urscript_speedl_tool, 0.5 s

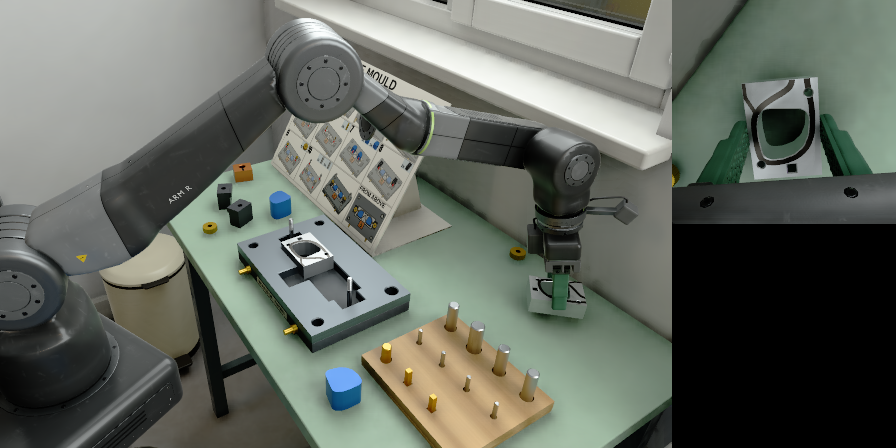R 349 576 677, 17 99 -4, -21 0 -98, 58. Camera 611, 0 56 83, 100 0 0

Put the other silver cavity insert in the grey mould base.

speedl(in_tool([-0.162, 0.025, -0.104, 0.11, -0.13, -1.18]), a=5)
rq_move(145)
